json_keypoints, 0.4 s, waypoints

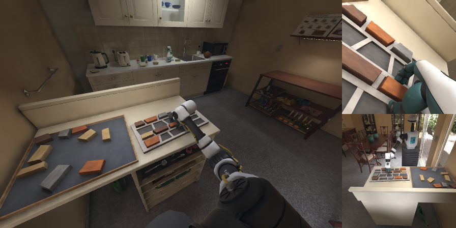R 531 -455 913, 0 0 -100, 99 -10 0, 44, tips 15 17 124, 24 76 125, 6 77 125, -10 41 62, -21 39 56. Base. Head -38 36. Camera 78 -59 1463, 62 -49 -61, -61 -79 2
{"arm": {"points": [530.8, -455.0, 1032.6, 499.2, -451.2, 912.6, 562.8, -457.8, 912.6], "thumb": [14.7, 17.4, 124.2], "index": [24.1, 76.2, 125.4], "middle": [6.1, 76.5, 125.2], "ring": [-9.9, 40.6, 62.5], "little": [-21.4, 39.5, 56.4]}, "base": [0.0, 0.0, 0.000], "head": [-0.660, 0.626]}

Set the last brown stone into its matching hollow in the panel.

{"arm": {"points": [531.3, -456.9, 1058.7, 513.5, -454.2, 938.8, 548.3, -457.8, 938.7], "thumb": [16.9, 39.1, 120.1], "index": [22.4, 66.3, 124.3], "middle": [6.0, 67.1, 123.1], "ring": [-10.0, 40.4, 63.5], "little": [-21.0, 39.4, 57.3]}, "base": [-0.1, -0.2, 0.001], "head": [-0.658, 0.626]}
